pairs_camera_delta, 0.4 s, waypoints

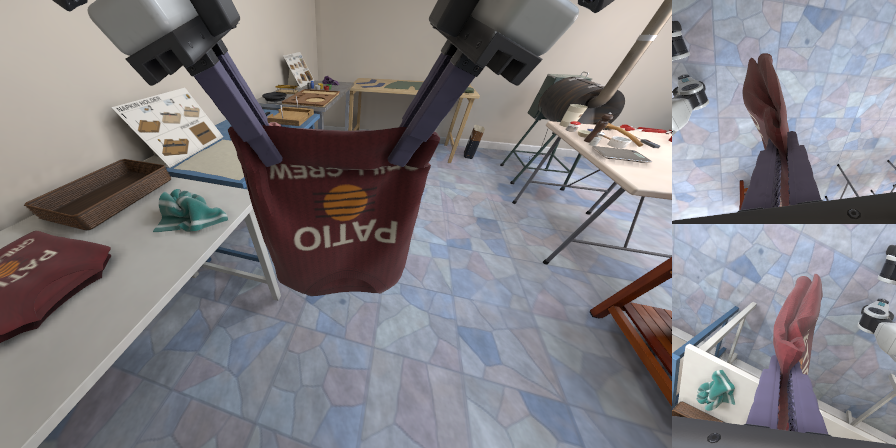R 85 -98 302, -35 58 74, 1 79 -62, 9. L -87 -98 301, 34 57 74, -1 -79 61, 8. Base. Head 0 42. Camera 1333, 0 -75 -67

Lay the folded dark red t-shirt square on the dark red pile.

R: position x=+0 y=-1 z=+4 rotation rx=-0.4 ry=+0.0 rz=+0.1 grip=-4 | L: position x=+0 y=-1 z=+4 rotation rx=-0.4 ry=+0.1 rz=+0.2 grip=-4 | base forward=+94 left=+0 turn_left=-0.2 | head pan=+0.0 tilt=+0.1
